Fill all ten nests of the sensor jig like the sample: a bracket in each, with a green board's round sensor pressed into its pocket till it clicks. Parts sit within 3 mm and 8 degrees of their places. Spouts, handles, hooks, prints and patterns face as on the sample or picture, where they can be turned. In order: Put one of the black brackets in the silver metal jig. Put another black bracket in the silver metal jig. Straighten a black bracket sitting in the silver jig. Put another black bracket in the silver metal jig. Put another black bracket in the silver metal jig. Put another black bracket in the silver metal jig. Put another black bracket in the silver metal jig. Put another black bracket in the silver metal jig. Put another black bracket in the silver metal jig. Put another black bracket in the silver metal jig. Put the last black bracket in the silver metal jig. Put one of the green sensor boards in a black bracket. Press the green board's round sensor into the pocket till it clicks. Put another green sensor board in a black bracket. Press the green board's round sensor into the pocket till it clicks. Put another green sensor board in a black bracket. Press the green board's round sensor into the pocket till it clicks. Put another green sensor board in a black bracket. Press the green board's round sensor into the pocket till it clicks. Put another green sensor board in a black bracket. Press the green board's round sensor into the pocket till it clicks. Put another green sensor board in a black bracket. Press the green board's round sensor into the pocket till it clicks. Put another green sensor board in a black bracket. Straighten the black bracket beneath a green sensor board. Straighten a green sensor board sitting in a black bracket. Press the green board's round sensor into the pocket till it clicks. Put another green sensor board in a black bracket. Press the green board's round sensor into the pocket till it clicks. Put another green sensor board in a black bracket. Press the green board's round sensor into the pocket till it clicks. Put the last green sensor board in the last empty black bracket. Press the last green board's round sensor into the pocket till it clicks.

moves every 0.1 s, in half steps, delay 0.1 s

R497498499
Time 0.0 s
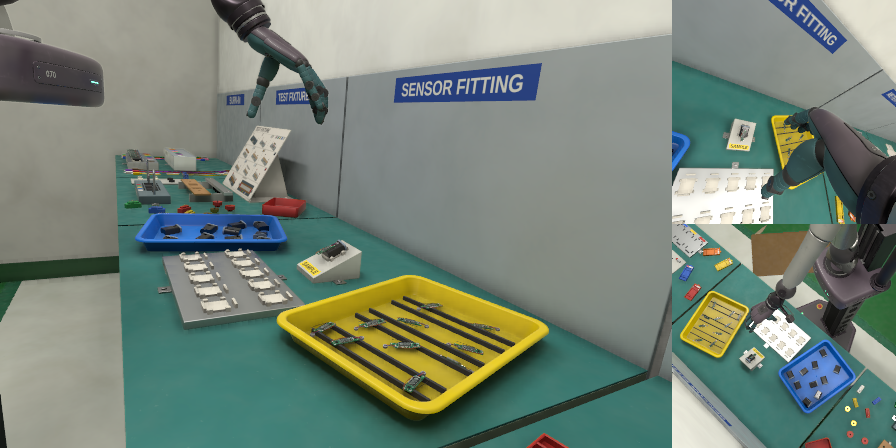C514 R479499440500600500600500507096t515488623i521606624m504606625r487607622l472604602e405373420

Rm500498500
Ri498500500m500481499r500489501l500498501
R499498496i496500500m500456485r500458494l502476507
Ri495500500m502445462r502437467l506446496
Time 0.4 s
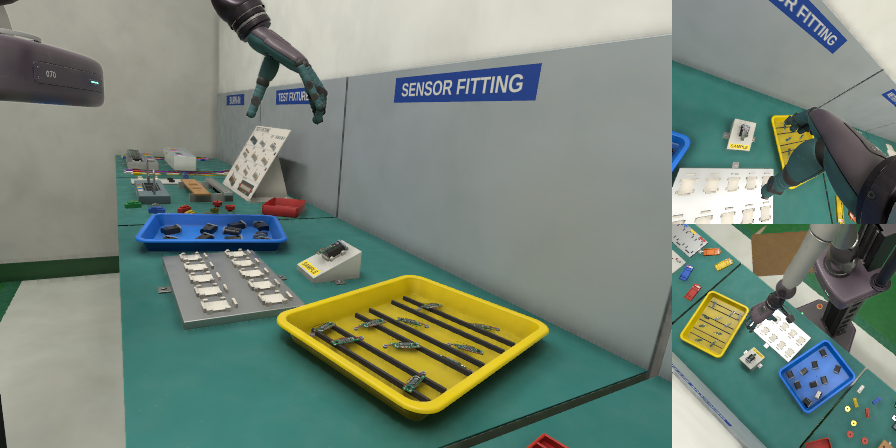C514 R478498440500600500600500507096t515488623i520606624m504594625r487599622l472602603e404373421

Rm502459456r503449447l507439468
Ri498500500m502482469r502477457l505461455
Rl501489465
Rm500499494r500500496l500500486
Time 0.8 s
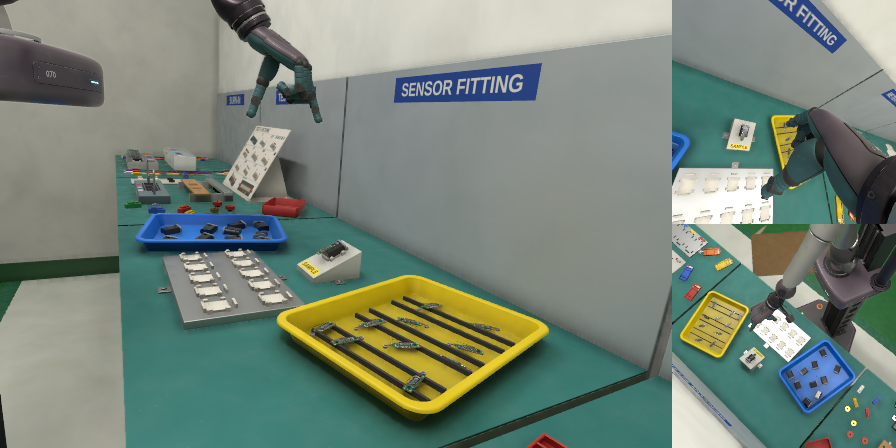C514 R479498440500600500600500507072t515488623i516605624m506543579r490540571l479538566e404373421

Rm500500495r500500498l500502495
Rr500500498l500501497 B500500505
Rr500500498 B500499517
Rr500500498l501500498 B500498534
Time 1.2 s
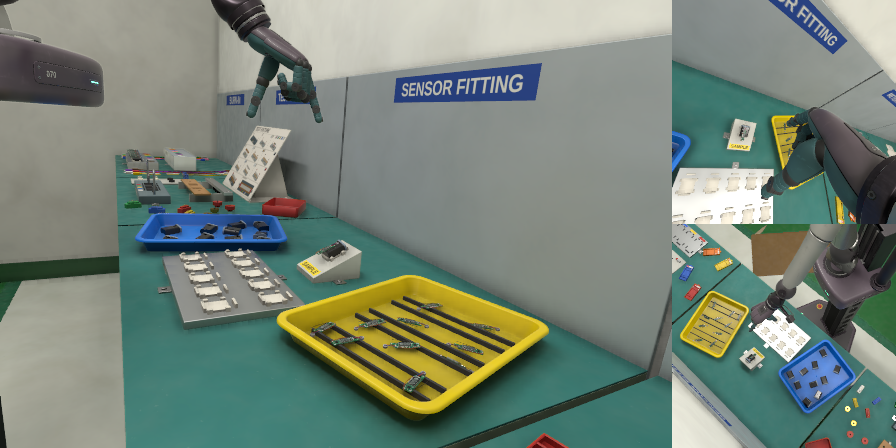C514 R478498442500600500600500509072t515488623i515605624m506543574r490540569l478539561e404373421

Rr500500498 B499497549
B499497561
Rr500501499 B499497569
Rr500501499 B499496572
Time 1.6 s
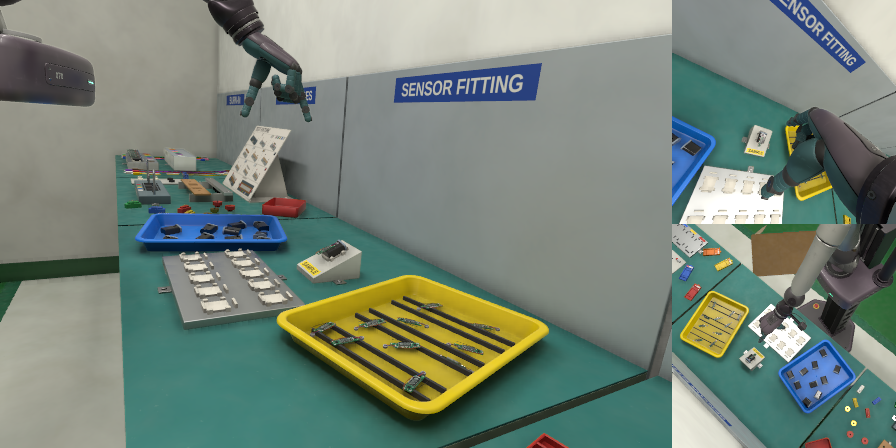C514 R472498456500600500598500522072t515488623i515605624m506543574r490540567l479539560e402373425

R499500498 B499496570
B499497563
B500498552
B500498537
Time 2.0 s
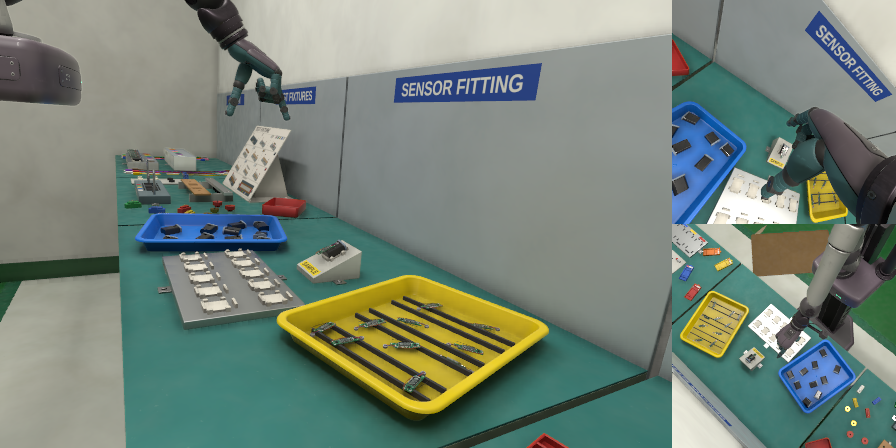C514 R460499475500600500591500541072t515488623i515605624m506543574r490540566l479539560e398373431

B500499521
hold
hold
hold
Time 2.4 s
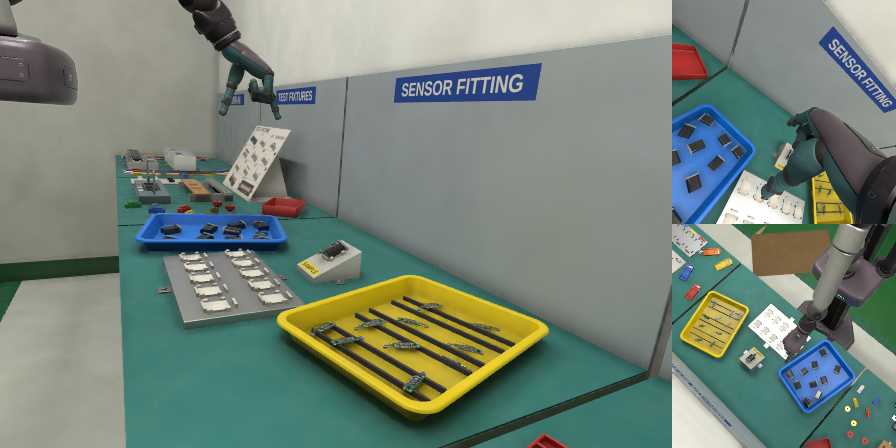C514 R456499480500600500589500545072t515488623i515605624m506543574r490540566l479539560e396373433

R491514499500506500500t500511501i500489501 B500500501
R484532502502512499500
R466564506502522499500t500514501i500487501
R455590510504530499500t500512500i500487500
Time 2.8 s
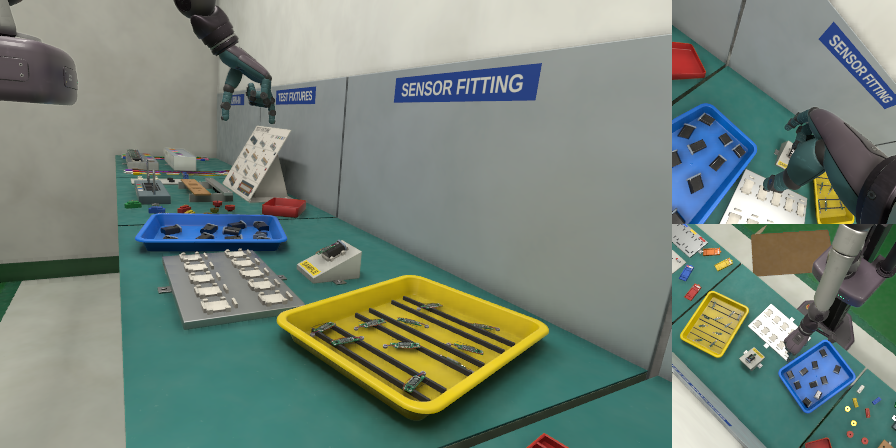C514 R454503481500600500592500540054t515499624i516594625m506543574r490540566l479539560e399375435

R441614513504538500500t500513500i500487500
R435628515506544500500t500513500i500488500
R432634517506546500500t500503500i500497500
R432636517506546500500t501513499i501487499m500500498r500500498l500500499
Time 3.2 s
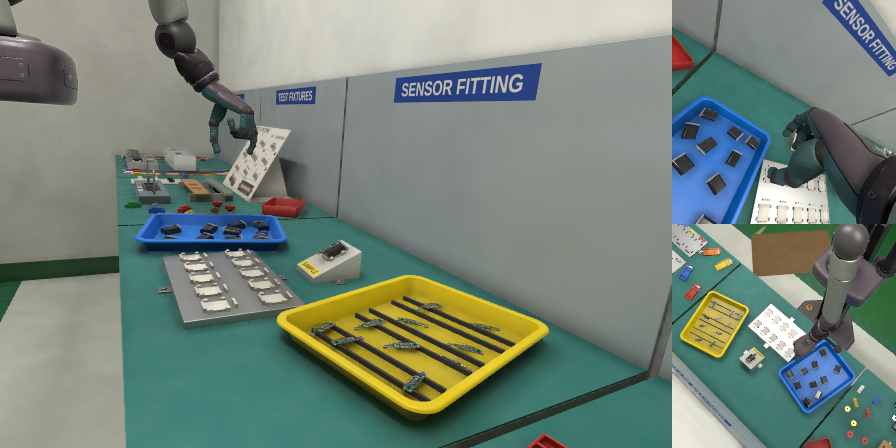C514 R445521483500600502598499521034t515513624i516580625m506543574r490540566l479539560e409383447

R431634515504546500500t500502500i500497500m500500501r500500499l500499500
R431634515504546500500t499503500i499498500m500500501
R437628513504542500500t499499500r500500501l500500501
R446620509504536500500
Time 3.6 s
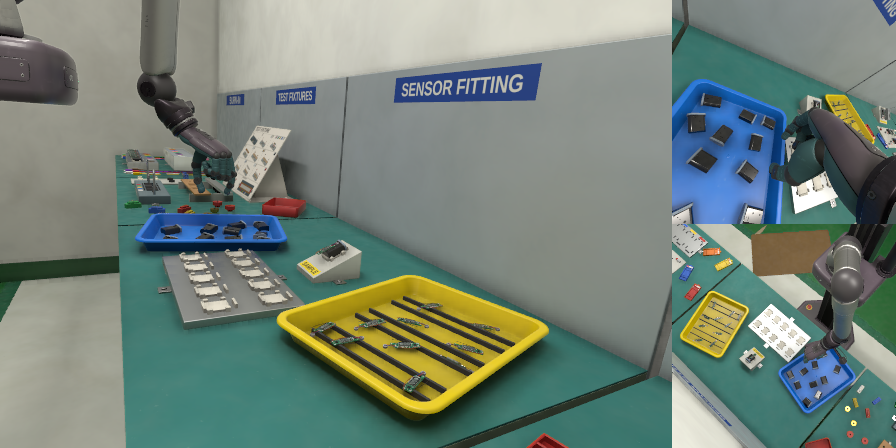C514 R434544487501600505600499493027t515517624i515575625m506543574r490540565l479539559e416404469

R463596505503524501500
R481570501503514501500
R493538498
hold
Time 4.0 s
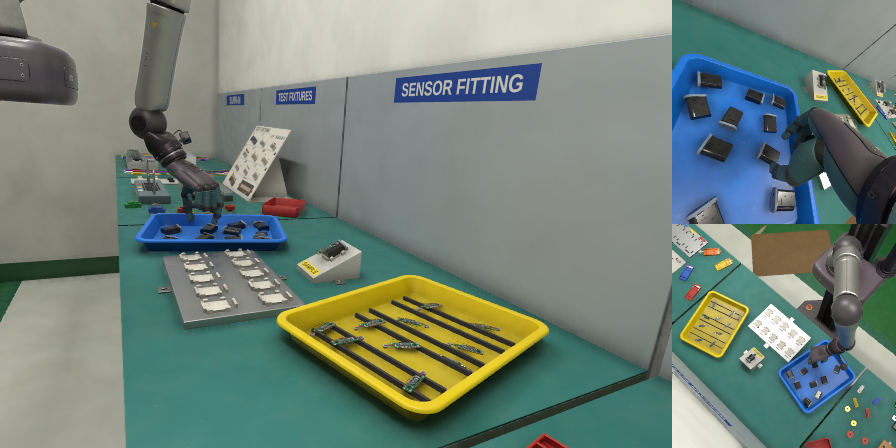C514 R428560488502600507598500479027t515518624i515575625m506543574r490540566l479539560e417423481

R499504498
hold
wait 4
R499496496
hold
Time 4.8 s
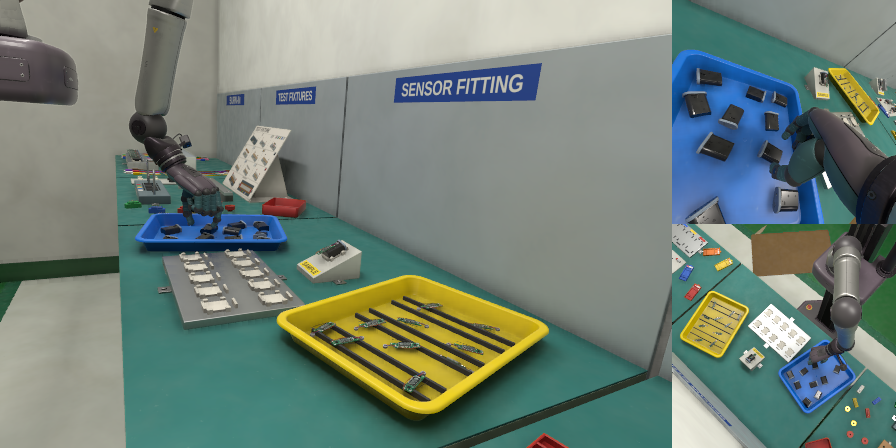C514 R428562488501600507598500479027t515518624i515575625m506543574r490540566l479539560e418425482

hold
R499498496
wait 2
R503512497500498500500
R505526496
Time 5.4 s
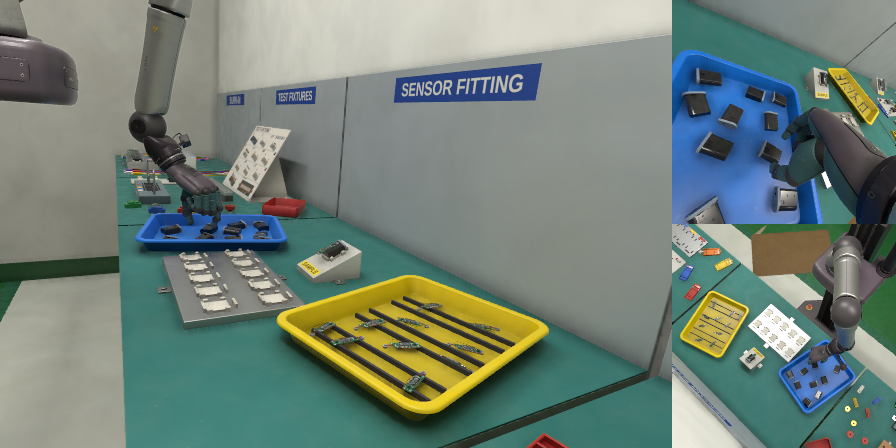C514 R428561488501600507598500479027t515518624i515575625m506543574r490540566l479539560e418425481

R505538496
R504542499
R499540498
R499534498500498500500
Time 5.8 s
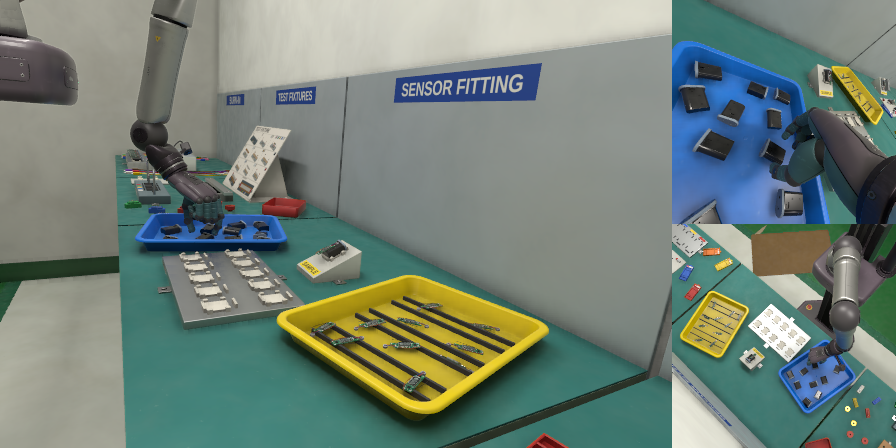C514 R428568488501600507598500480027t515518624i515575625m506543574r490540566l479539560e418432484

R499520498
hold
hold
Rt500505500i500496500
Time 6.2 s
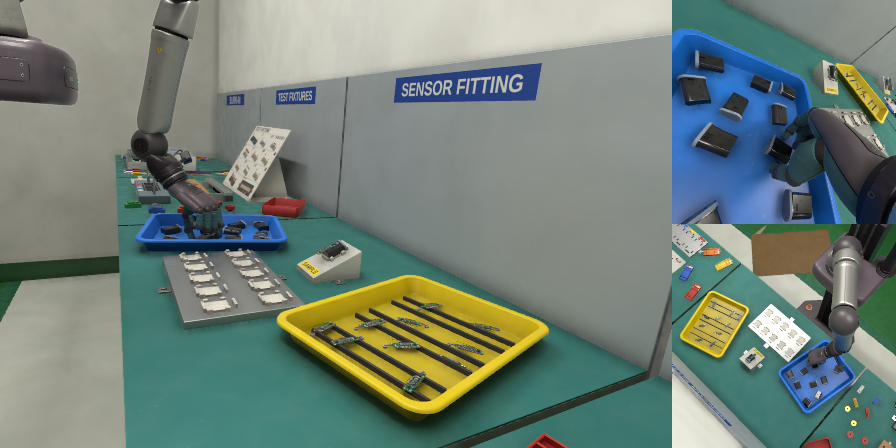C514 R428571488501600507598500481027t515518624i515575625m506543574r490540566l479539560e419435484

hold
Ri500495500
Rt500504500i500495500
Ri500495500
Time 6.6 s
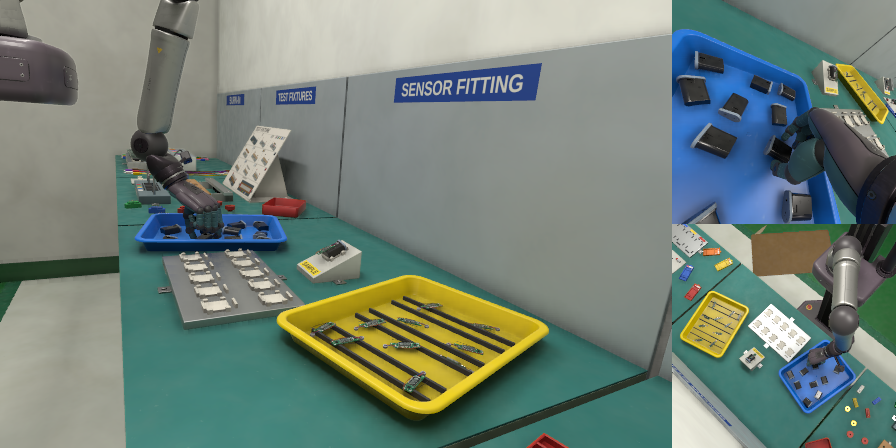C514 R429571488502600507598500481020t515523624i515572625m506543574r490540566l479539560e418435484

Rt500503500i500495500
Rt500504500i500494500
Ri500494500
Rt500504500i500494500
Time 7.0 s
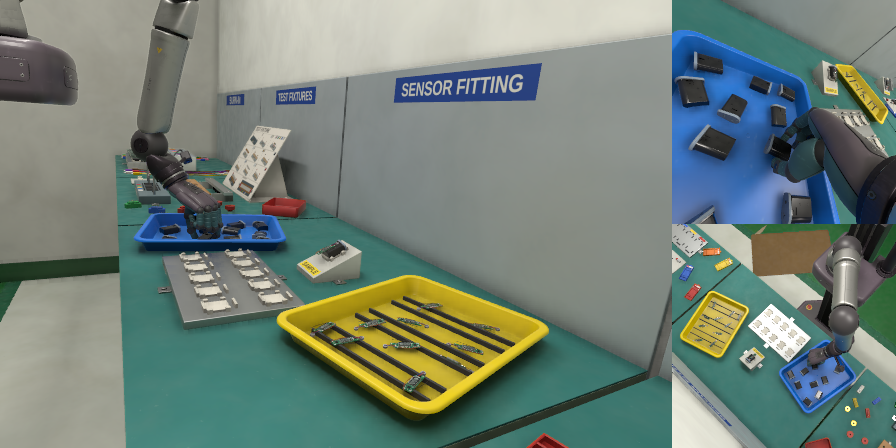C514 R429571488502600507598500481016t515526624i515570626m506543574r490540566l479539560e418435484

Rt500502500i500496499
Rt500506499i501492498m500500498r500500498l500500498
Rt501511497i502488497m500500497r500500497l501500497
Rm500500497
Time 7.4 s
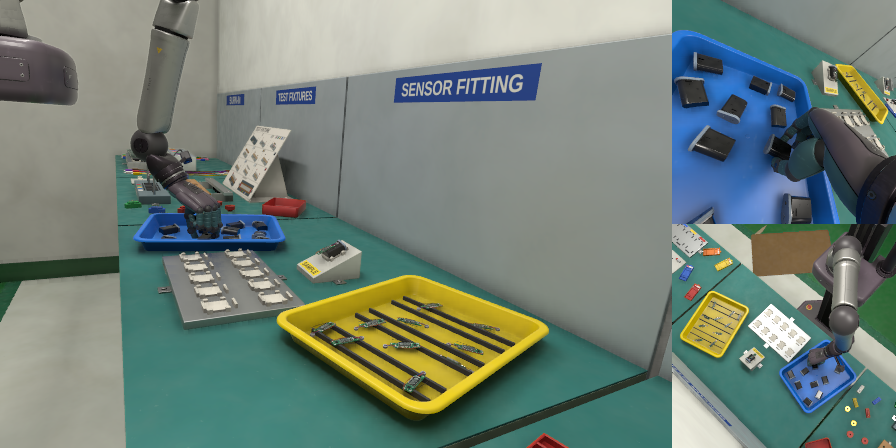C514 R429571488502600507598500481014t515526625i515568626m506543573r490540565l478539559e418435484

Rt501513497i502487497m500500497r500500497l501501497
Rt501512497m500500497r500500497
Rm500500497l500500498
Ri501488497m500500497r500500497l500500498
hold
